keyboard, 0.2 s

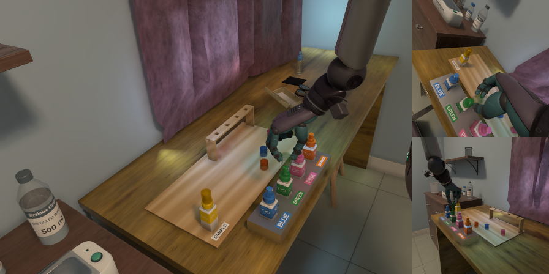R 157 475 631, 0 100 0, -99 0 15, 17, tips 15 31 125, 24 63 125, 6 63 126, -10 43 56, -22 41 51. Base. Camera 635, -5 54 84, 100 9 0

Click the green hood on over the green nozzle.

> a1 f1 x15 thumb 0 2 -1 index 0 -2 0 middle 0 -2 0
